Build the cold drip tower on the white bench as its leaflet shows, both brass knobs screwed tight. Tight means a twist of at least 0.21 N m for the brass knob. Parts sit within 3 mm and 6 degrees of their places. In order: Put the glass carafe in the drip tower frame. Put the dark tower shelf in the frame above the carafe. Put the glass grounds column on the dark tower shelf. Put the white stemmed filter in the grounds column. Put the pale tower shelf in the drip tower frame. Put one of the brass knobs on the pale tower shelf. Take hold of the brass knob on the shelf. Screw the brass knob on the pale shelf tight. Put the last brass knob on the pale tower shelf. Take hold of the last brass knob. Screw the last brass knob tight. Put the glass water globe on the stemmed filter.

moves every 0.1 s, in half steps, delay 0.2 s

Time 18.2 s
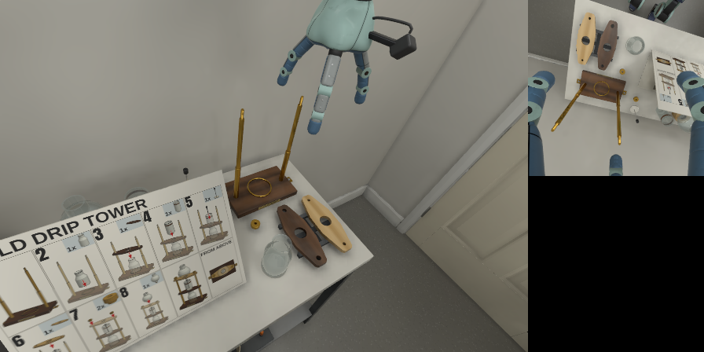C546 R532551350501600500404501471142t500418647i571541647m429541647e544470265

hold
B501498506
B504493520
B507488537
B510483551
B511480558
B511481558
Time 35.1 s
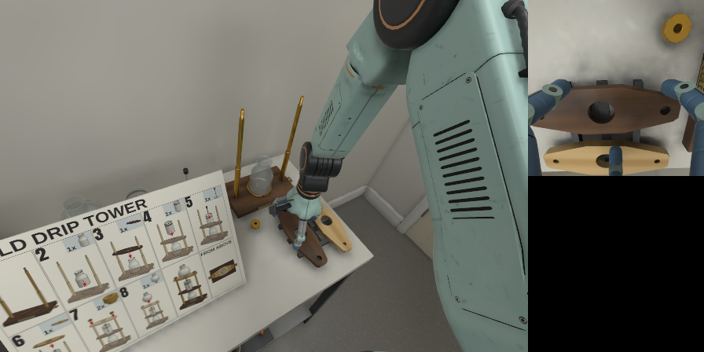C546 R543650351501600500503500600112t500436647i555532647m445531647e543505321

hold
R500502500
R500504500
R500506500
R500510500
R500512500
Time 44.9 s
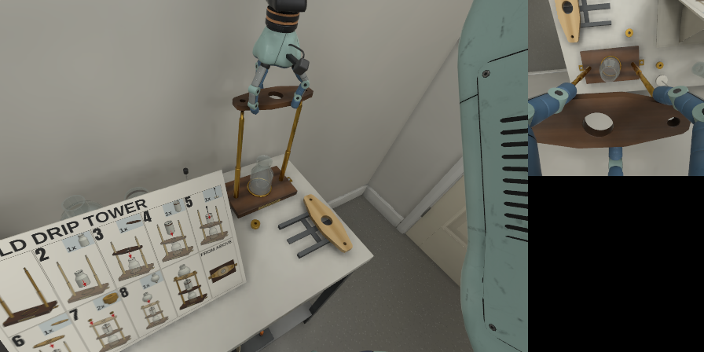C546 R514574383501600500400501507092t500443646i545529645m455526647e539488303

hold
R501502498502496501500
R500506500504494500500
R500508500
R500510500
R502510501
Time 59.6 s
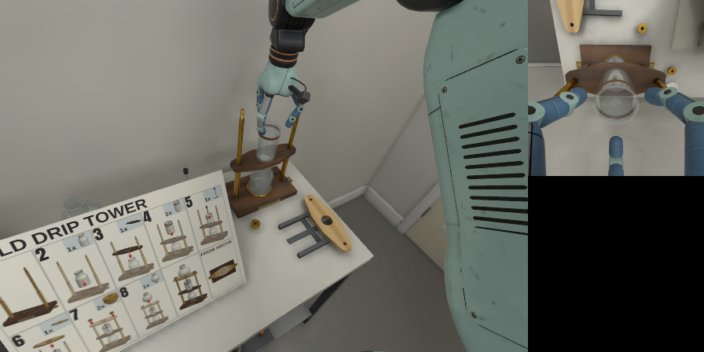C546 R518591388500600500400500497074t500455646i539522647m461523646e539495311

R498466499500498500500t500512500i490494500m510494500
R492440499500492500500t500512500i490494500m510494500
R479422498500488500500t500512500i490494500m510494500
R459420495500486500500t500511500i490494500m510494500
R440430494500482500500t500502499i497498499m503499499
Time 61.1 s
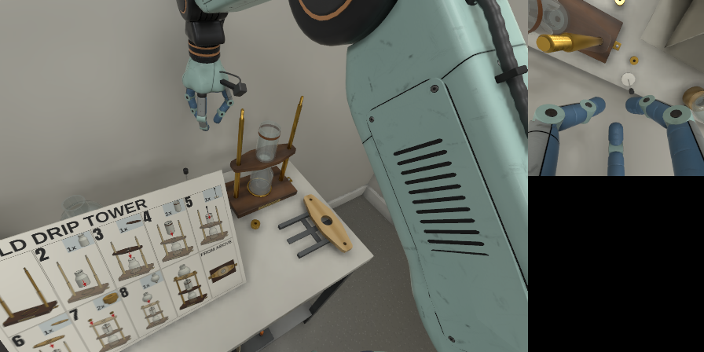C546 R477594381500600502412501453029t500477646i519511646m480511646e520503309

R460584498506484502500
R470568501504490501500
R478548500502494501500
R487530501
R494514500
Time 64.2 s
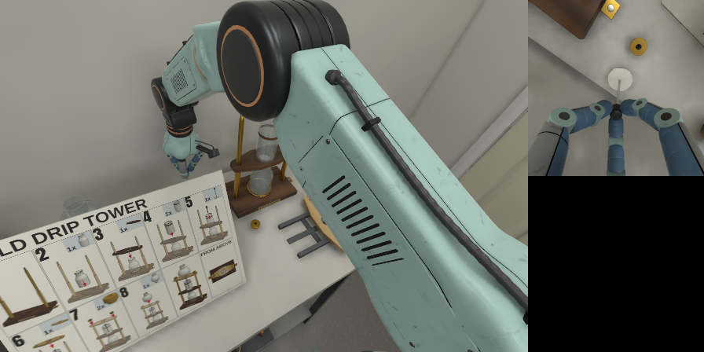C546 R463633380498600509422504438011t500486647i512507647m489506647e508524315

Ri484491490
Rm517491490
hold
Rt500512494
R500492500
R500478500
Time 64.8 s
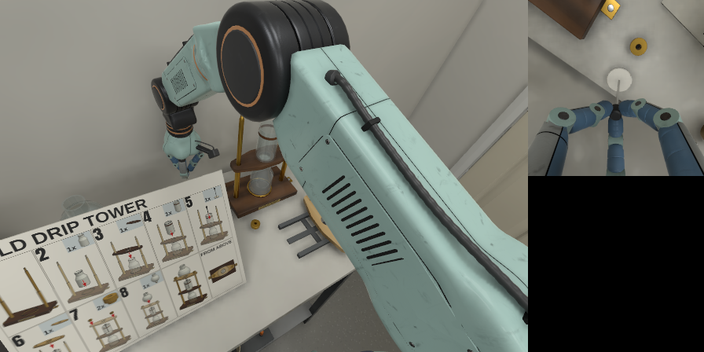C546 R463633380498600509422504438008t500487646i511506646m491505647e508524315

R507458498499502502500
R516436498499506502500
R524416498498512499500
R532404501493516497500
R535400509488520498500
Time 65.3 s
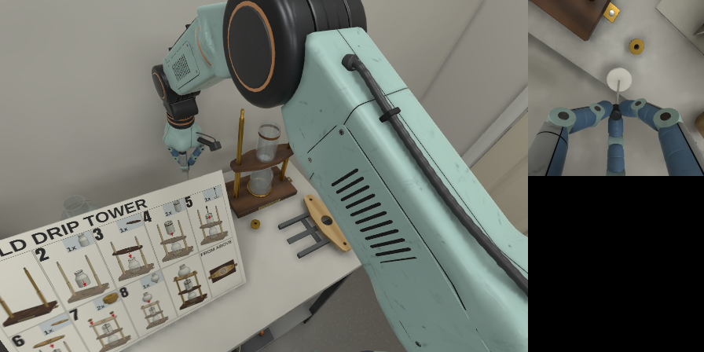C546 R464625379497599509420503440008t500487646i511506646m491505647e510517313

R539396517486522497500
R540400519488524498500
R543400523494526498500
R546404524496526499500
R550408526498526499500
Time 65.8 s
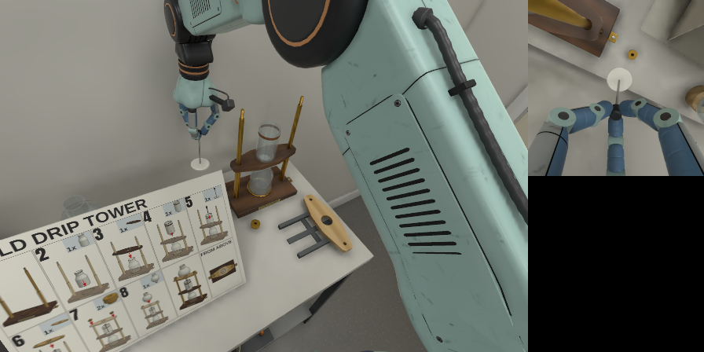C546 R474597382499600501410500456008t500487646i511506646m491505647e518507311

R558410527501526498500
R566416523503524499500
R575422518505524498500
R583432512506522496500
R588448506506520496500
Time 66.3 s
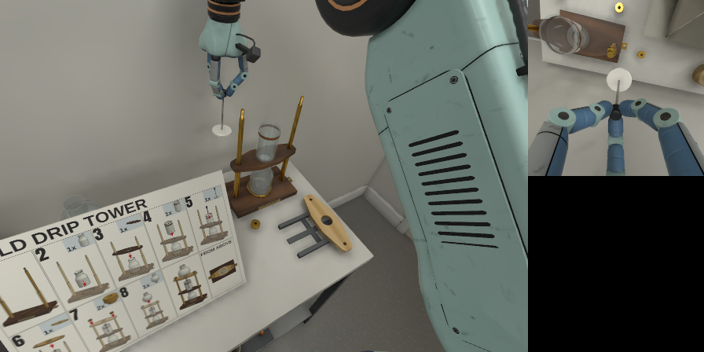C546 R489572389500600501402500479008t500487646i511506646m491505647e527499310

R591466498506516496500
R581490490505512498500
R563514487
R540526492
R516528498
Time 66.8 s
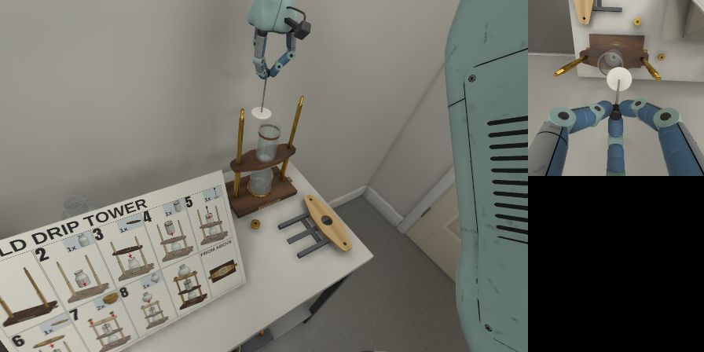C546 R513560389503600507400503496008t500487646i511506646m491505647e538488303

R503520499498502499500
hold
R500500500501500498500m517492490
hold
hold
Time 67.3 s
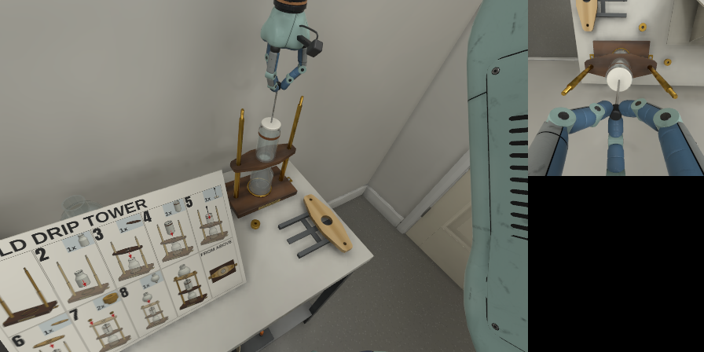C546 R518566388503600506400503498008t500487646i511506646m491505647e540487302

R498502499
R498504499502500501500
R501506498
R501508498502500501500
R500510500
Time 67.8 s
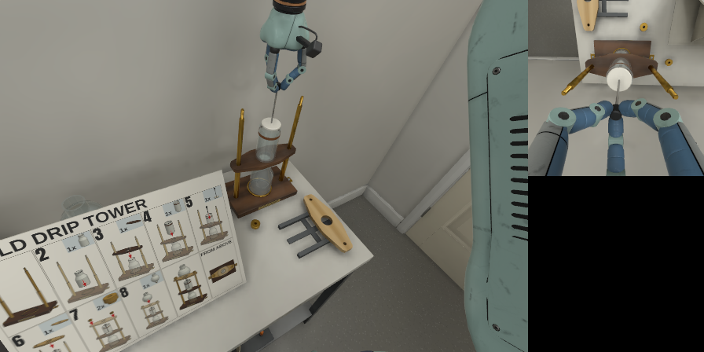C546 R518566388504600507400504498008t500487646i511506646m491505647e540486302

R500510500
R500510500
R500510500
R500508500
hold
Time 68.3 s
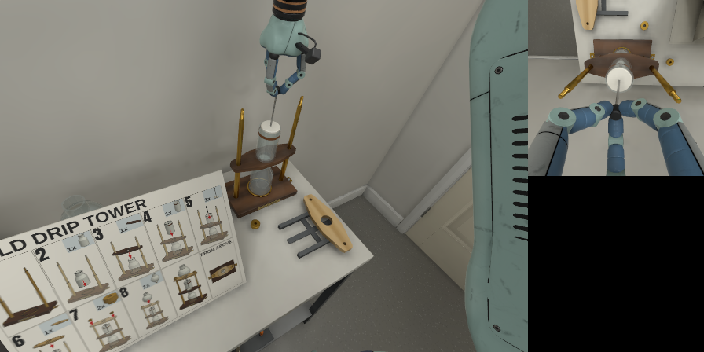C546 R518569388504600508400504498008t500487646i511506646m491505647e540486302

hold
hold
R500518500
R500538500
R497556501
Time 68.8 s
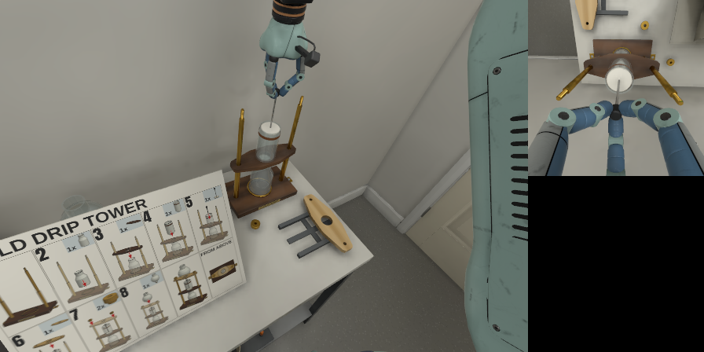C546 R518570388503600508400504498008t500487646i511506646m491505647e540487302

R498564499
R500564500
R500558500
R500546500
R501532498
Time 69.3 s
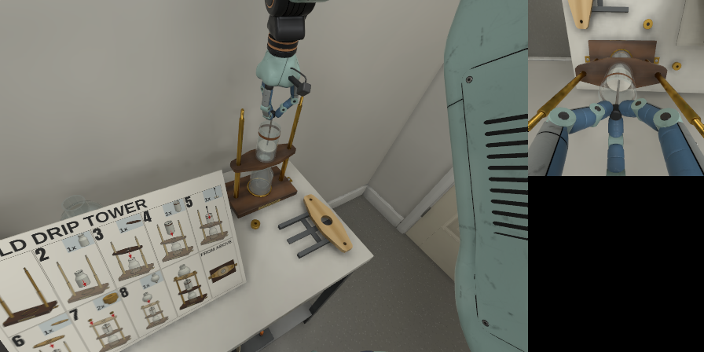C546 R518586388504600508400504497008t500487646i511506646m491505647e539490305

R501516498
R500504500
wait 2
R500498500t500509495i488493493m513494493
Rt500503498i496498498m504498498
R500496500t500499500i501501500m499500500
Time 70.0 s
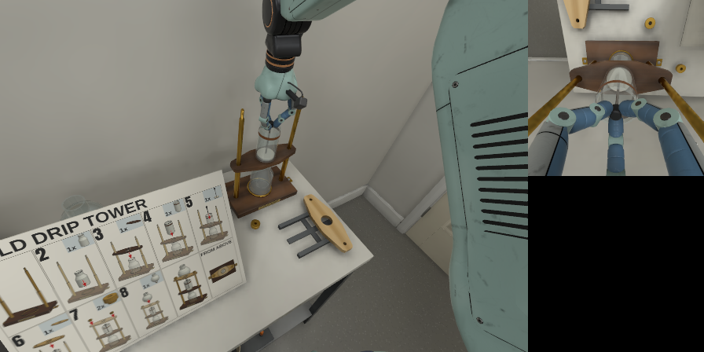C546 R518592388503600508400504497008t500487646i511506646m491505647e538492308

R500494500t500497500i503502500m497502500
R500484500t500495500i504502500m496502500
R501476498t500483500i515508500m483510499
R510476491500504500500t500473500i523513500m475515499
R522482483500510500500t500468501i530518500m469518500
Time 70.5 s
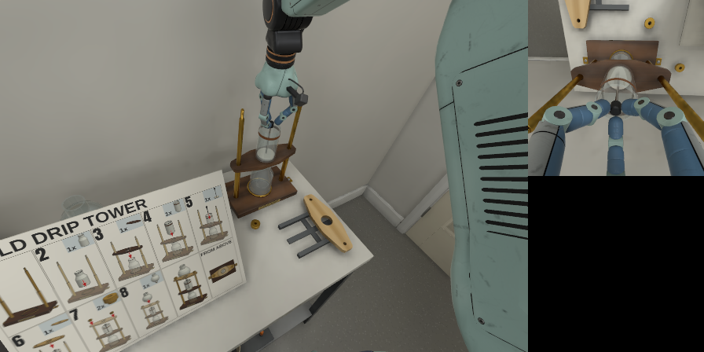C546 R518589388503600508400504497017t500482646i515508647m487507647e538491307

R543492467499522502500t500466500i531518500m468518500
R563506453497534503500m478513500
R576526446493546506500i512507499
R581548445491560507500
R576568452492570505500
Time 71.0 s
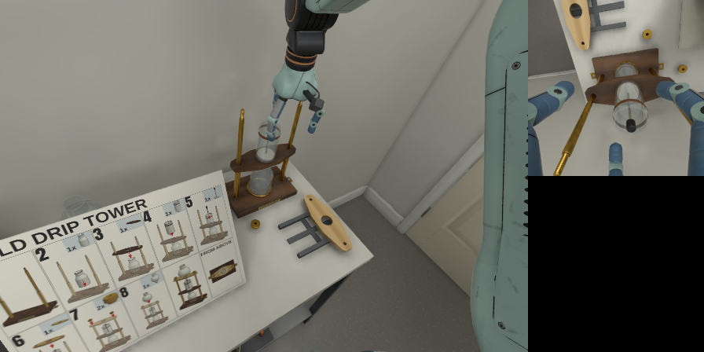C546 R529588379503600506402502518107t500438647i553530647m447530647e543485301

R568584462492574503500
R561594470496578500500
R555600478498578499500
R550604481500576500500
R546604485500574500500
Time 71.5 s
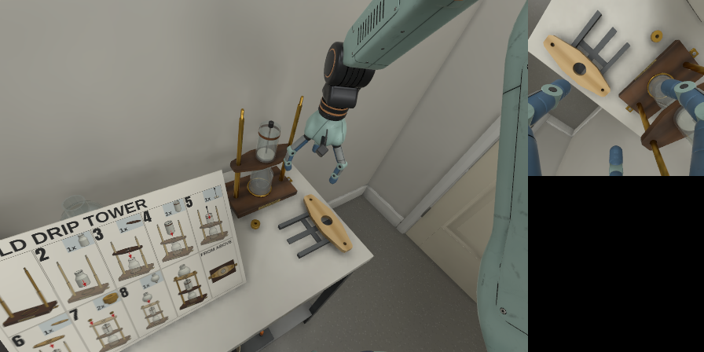C546 R548609368500600500436500577112t500436647i555532647m445532647e550486304

R545598489501564498500
R542592490501554498500
R533576491500540500500
R528560494500528500500
R521540495501516498500
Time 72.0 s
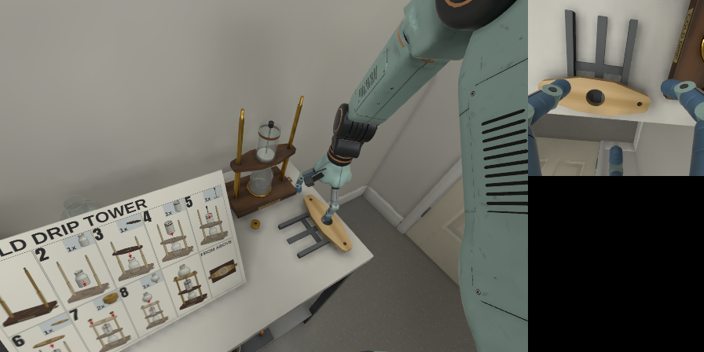C546 R560636364500600500491500600112t500436647i555532647m445532647e555499317

R514524497501508498500
R507512498
hold
hold
hold
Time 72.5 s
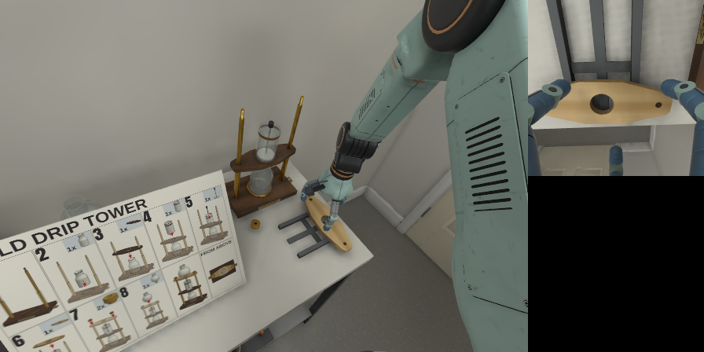C546 R564645363500600500503500600112t500436647i555532647m445532647e557505322

R500514500502506501500
R501528498503512499500
R501538498
R500540500500504500500
R500534500
R500524500
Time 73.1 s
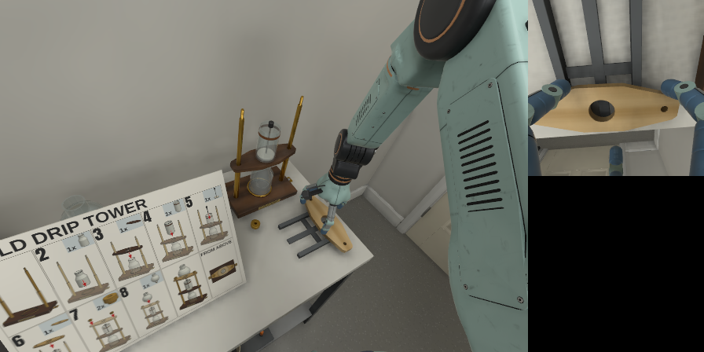C546 R564650363501600501508499600112t500436647i555532647m445532647e557509325

R500512500
hold
R500500500
hold
Rt500508500i492496500m507496500
Ri490494501m512493501
Ri490495500m512493501
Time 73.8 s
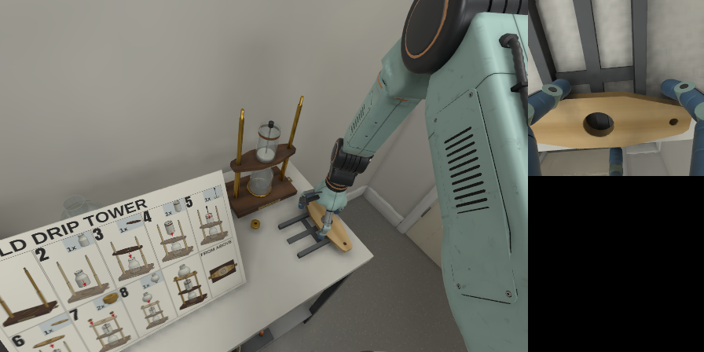C546 R564655363501600501509499600112t500436647i555532647m445532647e557513327

Rt500506500i494497500m512493500
Rt500508499m511493499
Rt500508499i496498499m511493499
Rt500509499i494497499
Ri492498499
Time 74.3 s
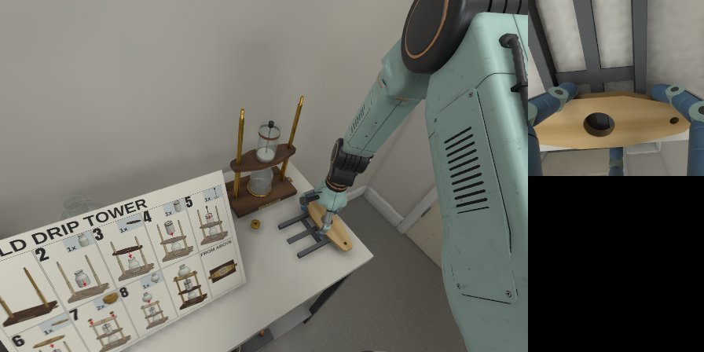C546 R564655363501600501509499600091t500444646i546526647m455527648e557513327

Rt500505501i490498500
Rt500501502i489500500
hold
hold
Rt500497499i500502500
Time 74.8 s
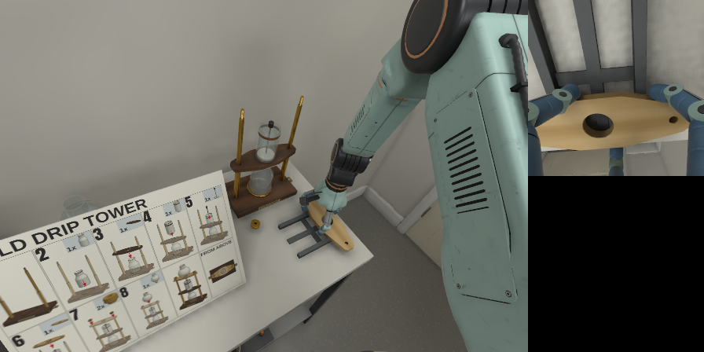C546 R564655363501600501509499600088t500447647i544524646m455526647e557513327

R500498500t500495498i501503500
R498486499500498500500t500494497i501504500
R496470500500496500500i498505500
R487448506500490500500t500500499i495505500
R476428508500480500500t500504502i492505500
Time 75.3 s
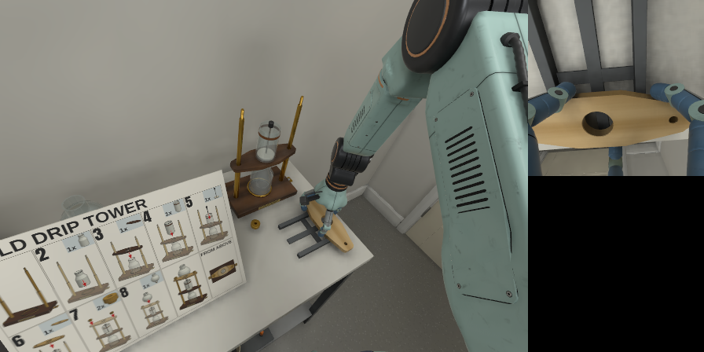C546 R564654363501600500508500600092t500441646i546525647m456525648e557512327

R466406511500468500500
R464394510499460502500
R466390511497454501500
R466388511498448499500
R463386512498444499500
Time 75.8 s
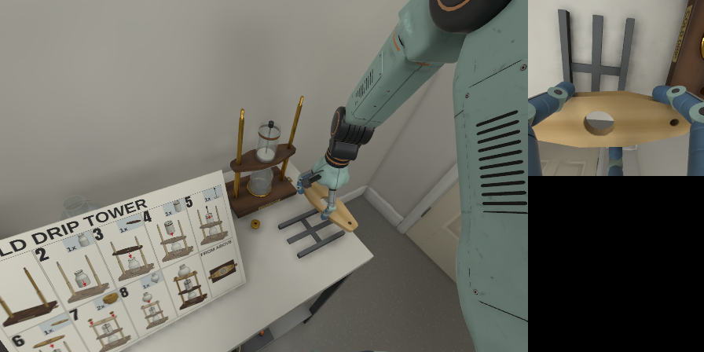C546 R557633365500600501485499599093t500441646i545529647m455525648e554498316

R463388512497442501500
R463390514499440502500
R460390515500440500500
R454392515500442500500
R448396519500442500500
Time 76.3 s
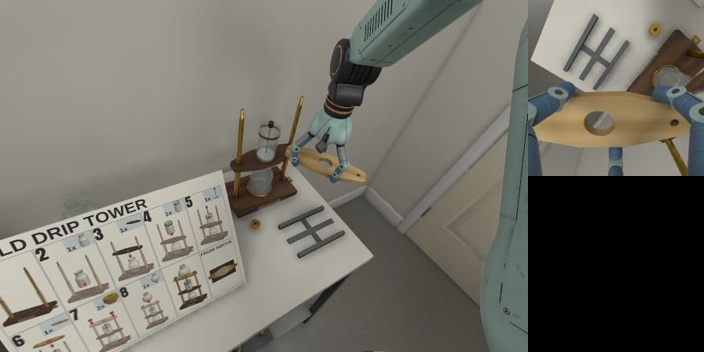C546 R547602369500600500436500577093t500441647i545529647m455526648e550484301

R439404524500444500500
R432414532498448499500
R422432537498454499500
R414454540499460502500
R424490535499470502500
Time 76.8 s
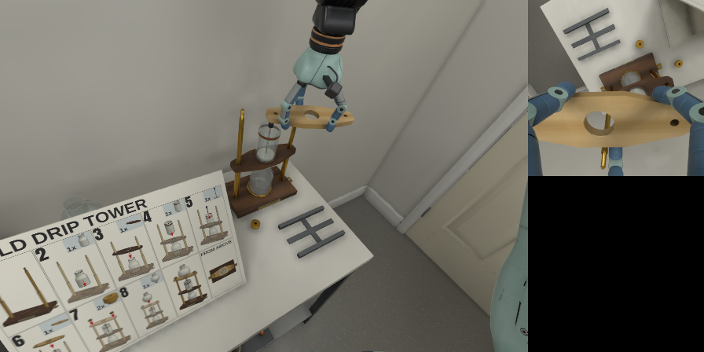C546 R532574374501600500406501534093t500441647i545529647m455526648e546480295

R442516529500480500500
R466528517502488501500
R487526506501494503500
R498514499
hold
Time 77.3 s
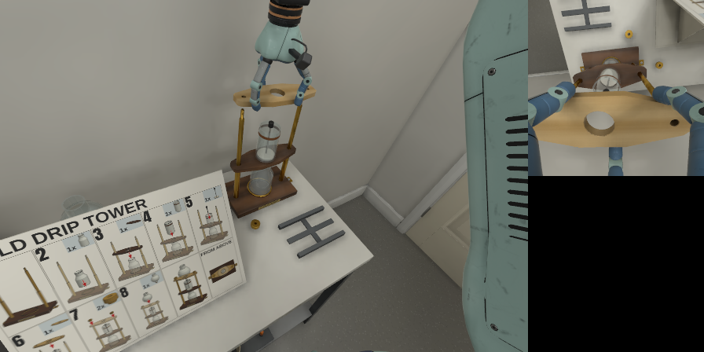C546 R515572383501600500400501508093t500441647i545529647m455526648e539487302

hold
R502500501501500498500
R502504501501496496500
R501506503501492492500
R501508503500494494500
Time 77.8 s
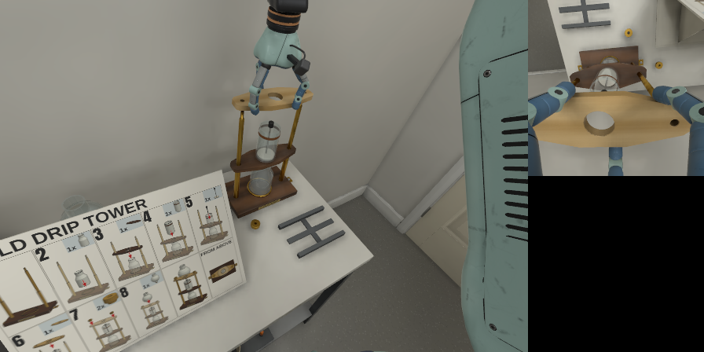C546 R515574383501600500400501507093t500441647i545529647m455526648e539488303

R499510502
R500510500
R501510498
R500510500
R500510500
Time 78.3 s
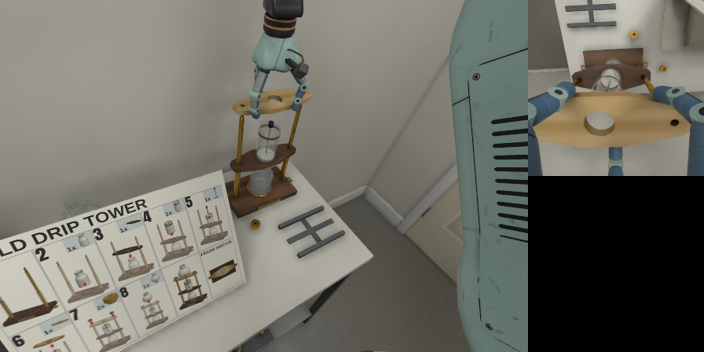C546 R515576383504600500400504503093t500441647i545529647m455526648e538489304

R500510500
R500510500
R500510500
R500510500
R500510500
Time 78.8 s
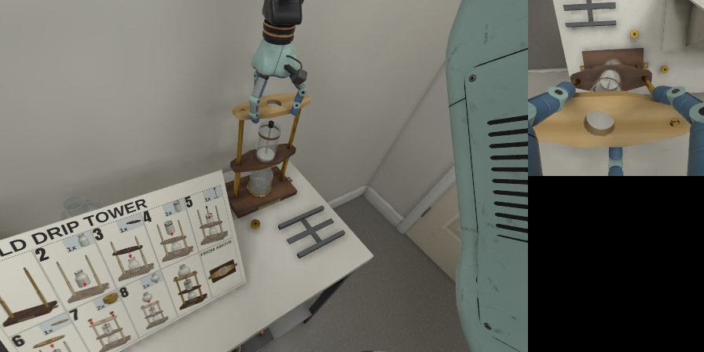C546 R515579383504600501400504503093t500441647i545529647m455526648e538489304

R500510500
hold
R500500500
hold
hold
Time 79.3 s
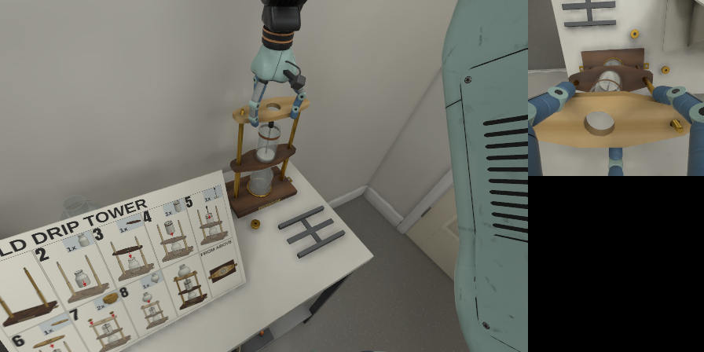C546 R515581383504600501400504503093t500441647i545529647m455526647e538490305

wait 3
R502498501t500503500i499496500m510495499
Rt500501500i500498500m504498500
R500498500t500499500i500501500m499500500
R500496500t500497500i501503500m497501500
R500488500t500495500i503504500m496502500
R500480500t500488500i513508500m487507500
R500478500t500493500i512506500m488507499
R501480498i509503500m492505499
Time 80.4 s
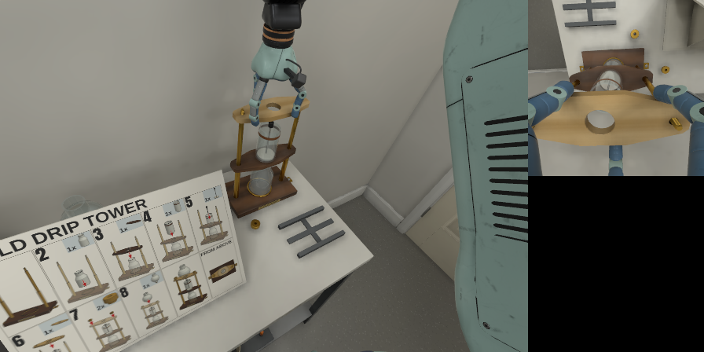C546 R515580384504600501400504503099t500438647i547529647m452527648e538489305

R500488500
Rt500501500
hold
hold
R496486494500496500500t500507500i496497500m504498500
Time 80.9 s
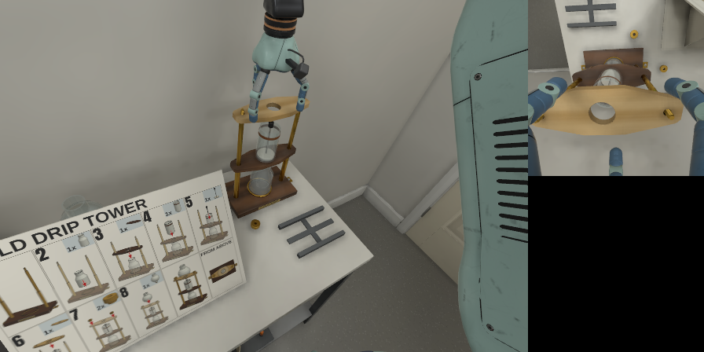C546 R515576383504600501400504503120t500432647i559534647m441534647e538489304

R490472486500494500500t500512500i491494500m510495500
R473466464500488500500t500511500m510494500
R456474441500480500500t500507500i491495500m510494500
R446494424499472502500t500504500i491495500m510494500
R446522417497468503500t500503500i491495500m510494500
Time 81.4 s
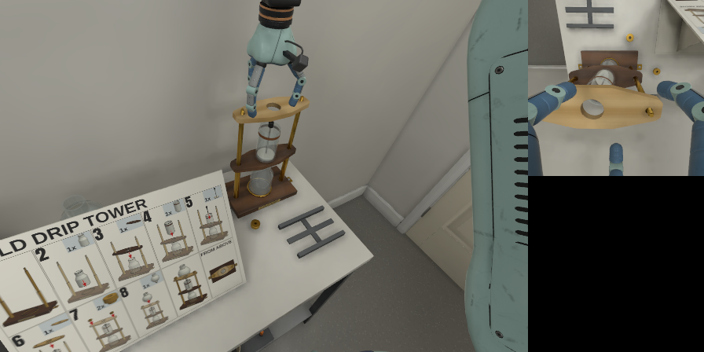C546 R511570378504600501400504496099t500443647i551529647m450529647e538486300

R462558426496464505500t500505500i490495500m510494500
R480586441498460506500t500507500i490494500m510494500
R498606461499456504500t500508500i490494500m511494500
R513616477499454502500t500511500i489494500m511494500
R525624486499452502500t500512500i490494500m505497500
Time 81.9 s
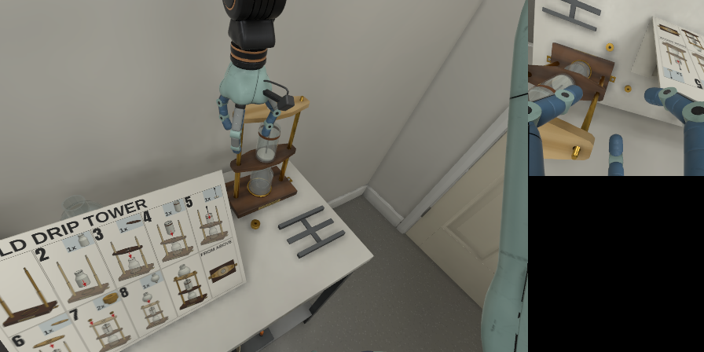C546 R500584359501600501407501463073t500451647i537521647m465520647e536480290

R531624492500452500500t500512500i495497500m505497500
R533622498500454500500t500509500m501499500
R535622498502458501500t500505498i492495497m509495497
R535614498502466501500t500505500i498499500m502499500
R532608495500472500500t500506498i492495497m508495497
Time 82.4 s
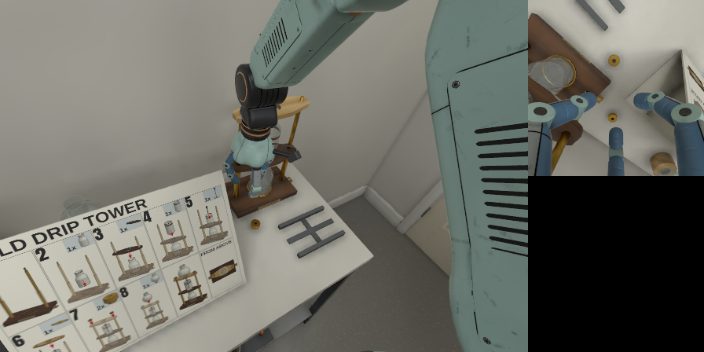C546 R508618356500600499432500426047t500467647i527516647m473515647e532489302

R526590495502482501500t500502501i502501501m498501501
R520572493502490501500
R513552494
R508532497
R503516497m499501500
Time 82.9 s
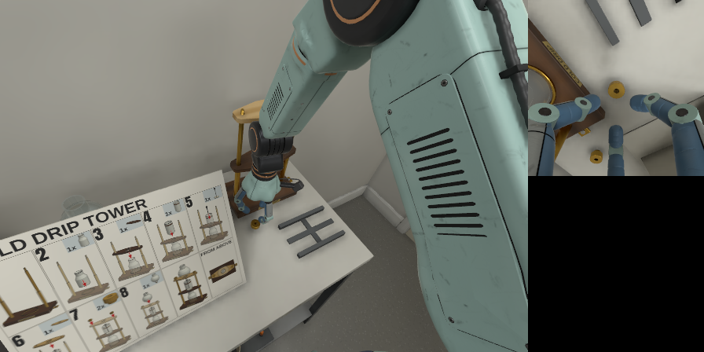C546 R515643355500600500448500415040t500471647i524514646m476513646e529503315

hold
hold
hold
R499512502
R499528502
R499538502501498498500
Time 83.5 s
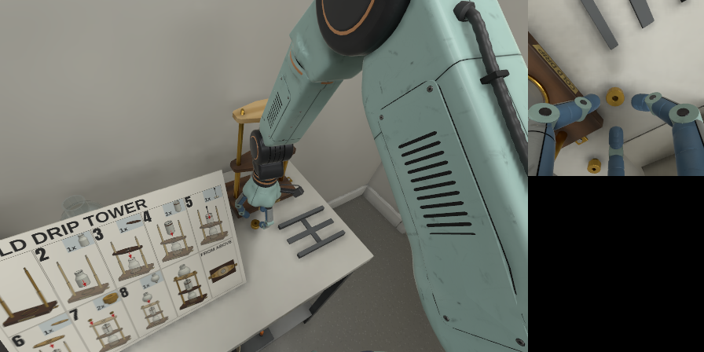C546 R515646354500600500448500415042t500471647i525514647m475515646e529506317

R500540500
R500534500500500500500
R500526500
R500514500
hold
